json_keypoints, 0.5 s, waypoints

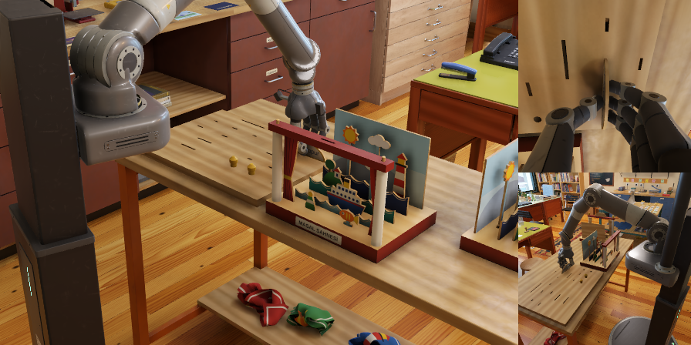R 683 178 52, 12 3 -99, 95 28 12, 1, tips 0 -13 176, 30 12 178, 0 11 178, -30 12 178. Base. Camera -412 -1423 917, 45 77 -44, 86 -50 0
{"arm": {"points": [669.0, 174.1, 170.9, 673.0, 175.2, 50.5, 693.2, 181.1, 53.1], "thumb": [0.0, -13.1, 176.2], "index": [30.3, 11.8, 177.7], "middle": [0.0, 11.5, 178.5], "ring": [-30.3, 12.1, 178.0]}, "base": [0.0, 0.0, 0.000]}

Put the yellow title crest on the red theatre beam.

{"arm": {"points": [668.6, 174.1, 177.6, 673.4, 175.5, 57.2, 693.0, 181.2, 59.8], "thumb": [0.0, 16.9, 158.2], "index": [30.3, -4.2, 170.7], "middle": [0.0, -5.5, 170.5], "ring": [-30.3, -5.9, 170.6]}, "base": [0.6, 0.0, -0.001]}
